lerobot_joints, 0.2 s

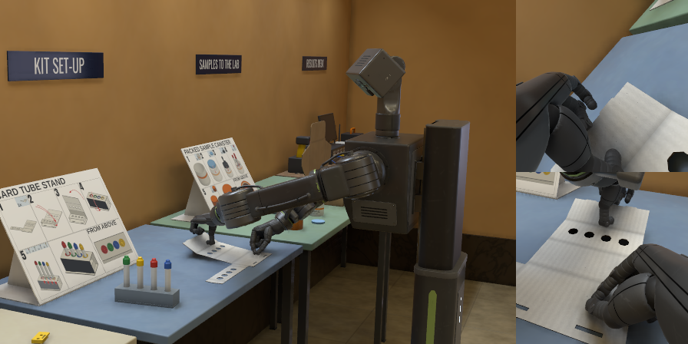R joints 61 55 -93 124 17 -41 109, 450 -72 11, 1 60 -80, 100 -1 1, 0, tips 16 34 103, 14 43 103, 6 37 59, -9 34 52, -18 33 47. L joints 71 14 -92 81 17 -55 75, 631 -49 32, 33 -7 -94, -91 26 -34, 33, tips 13 -9 91, 13 -71 91, 5 -37 63, -9 -34 55, -18 -33 50. Torso joints 662. Base. Camera -376 1854 605, 39 -91 -16, -92 -40 2
{"right_j1.pos": 60.6, "right_j2.pos": 55.4, "right_j3.pos": -93.4, "right_j4.pos": 124.2, "right_j5.pos": 17.4, "right_j6.pos": -40.9, "right_j7.pos": 109.3, "right_grip.pos": 0, "right_thumb_x.pos": 16.0, "right_thumb_y.pos": 34.4, "right_thumb_z.pos": 103.1, "right_index_x.pos": 14.4, "right_index_y.pos": 43.4, "right_index_z.pos": 103.4, "right_middle_x.pos": 5.8, "right_middle_y.pos": 36.6, "right_middle_z.pos": 58.7, "right_ring_x.pos": -8.7, "right_ring_y.pos": 34.3, "right_ring_z.pos": 52.0, "right_little_x.pos": -17.8, "right_little_y.pos": 33.3, "right_little_z.pos": 46.7, "left_j1.pos": 70.8, "left_j2.pos": 14.1, "left_j3.pos": -91.8, "left_j4.pos": 81.0, "left_j5.pos": 16.9, "left_j6.pos": -55.4, "left_j7.pos": 75.4, "left_grip.pos": 40, "left_thumb_x.pos": 13.0, "left_thumb_y.pos": -8.6, "left_thumb_z.pos": 91.0, "left_index_x.pos": 13.0, "left_index_y.pos": -71.0, "left_index_z.pos": 90.8, "left_middle_x.pos": 5.4, "left_middle_y.pos": -36.6, "left_middle_z.pos": 63.0, "left_ring_x.pos": -8.5, "left_ring_y.pos": -33.7, "left_ring_z.pos": 55.4, "left_little_x.pos": -18.0, "left_little_y.pos": -33.2, "left_little_z.pos": 49.6, "t1.pos": 662.0, "forward.pos": 0.0, "left.pos": 0.0, "turn_left.pos": 0.0}

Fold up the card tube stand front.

{"right_j1.pos": 59.9, "right_j2.pos": 54.9, "right_j3.pos": -93.7, "right_j4.pos": 123.4, "right_j5.pos": 16.8, "right_j6.pos": -41.0, "right_j7.pos": 109.5, "right_grip.pos": 0, "right_thumb_x.pos": 14.3, "right_thumb_y.pos": 42.3, "right_thumb_z.pos": 100.0, "right_index_x.pos": 15.6, "right_index_y.pos": 36.5, "right_index_z.pos": 101.3, "right_middle_x.pos": 5.8, "right_middle_y.pos": 36.6, "right_middle_z.pos": 55.9, "right_ring_x.pos": -8.7, "right_ring_y.pos": 34.4, "right_ring_z.pos": 50.9, "right_little_x.pos": -17.7, "right_little_y.pos": 33.1, "right_little_z.pos": 45.0, "left_j1.pos": 76.1, "left_j2.pos": 17.0, "left_j3.pos": -94.3, "left_j4.pos": 80.2, "left_j5.pos": 31.4, "left_j6.pos": -47.2, "left_j7.pos": 62.4, "left_grip.pos": 46, "left_thumb_x.pos": 14.1, "left_thumb_y.pos": -5.5, "left_thumb_z.pos": 94.8, "left_index_x.pos": 13.0, "left_index_y.pos": -73.8, "left_index_z.pos": 95.8, "left_middle_x.pos": 5.4, "left_middle_y.pos": -36.6, "left_middle_z.pos": 63.0, "left_ring_x.pos": -8.6, "left_ring_y.pos": -33.8, "left_ring_z.pos": 55.1, "left_little_x.pos": -17.8, "left_little_y.pos": -33.2, "left_little_z.pos": 49.7, "t1.pos": 662.3, "forward.pos": -0.1, "left.pos": 0.2, "turn_left.pos": 0.0}
